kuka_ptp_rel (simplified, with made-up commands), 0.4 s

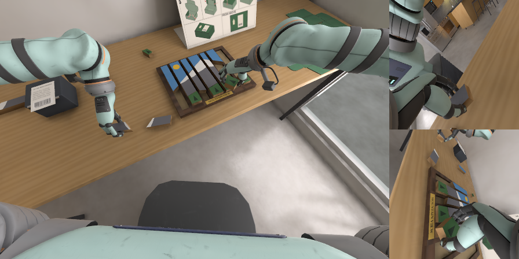R joints 95 67 -79 111 96 -52 7, 548 -110 877, 22 -11 -97, 33 94 -3, 38, tips 13 14 104, 20 65 105, 6 66 105. L joints 89 82 -78 119 163 -112 -78, 358 256 868, 0 0 -100, 98 20 0, 25, tips 14 -21 105, 21 -58 106, 5 -59 105. Torso joints 152. Base. Camera 193 4 1238, 41 3 -91, 5 -100 -1

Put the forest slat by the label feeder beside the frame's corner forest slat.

R: PTP_REL {A1 1.28, A2 -1.27, A3 -1.63, A4 -2.16, A5 -10.74, A6 -4.01, A7 20.47}
R: GRIP(23.8)
L: GRIP(10.3)
